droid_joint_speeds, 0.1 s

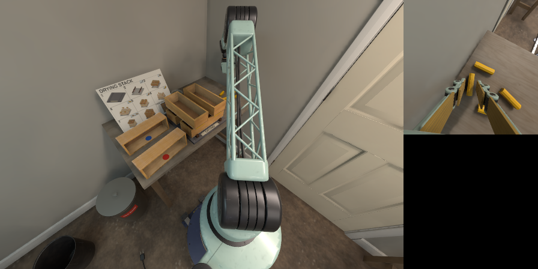R joints 47 62 58 -16 67 -63, 640 -788 41, -26 -11 -96, -39 92 0, 36. Torso joints 64. Base. Camera 36 156 690, 47 -45 -76, -69 -72 0

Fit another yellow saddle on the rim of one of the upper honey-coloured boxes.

[0.00, 0.02, 0.00, 0.00, -0.02, 0.01, 0.80, 0.000, 0.000, 0.000, 0.00]
